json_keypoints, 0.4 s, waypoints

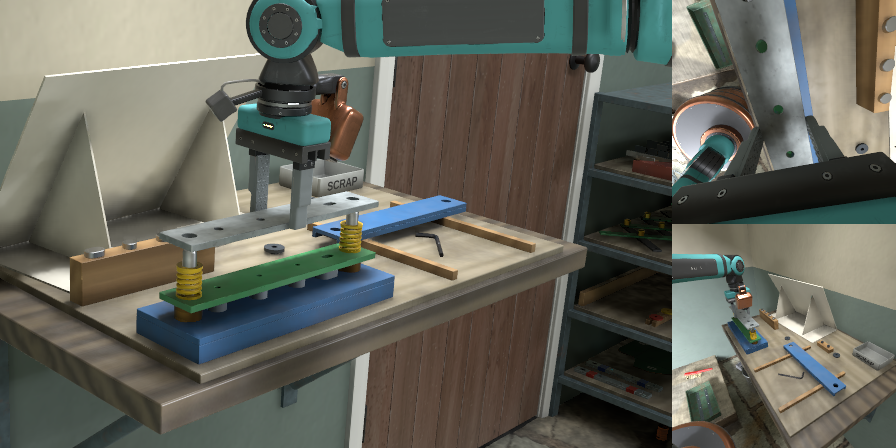R 373 473 142, 0 0 -100, 91 42 0, 56. Base. Camera -734 896 493, 87 -39 -29, -39 -92 7
{"arm": {"points": [372.4, 472.5, 262.1, 338.0, 457.2, 142.0, 407.0, 488.7, 142.2]}, "base": [0.0, 0.0, 0.000]}

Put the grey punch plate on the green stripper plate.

{"arm": {"points": [371.8, 471.9, 259.2, 341.9, 458.5, 139.2, 401.7, 485.9, 139.3]}, "base": [0.0, -0.1, 0.000]}
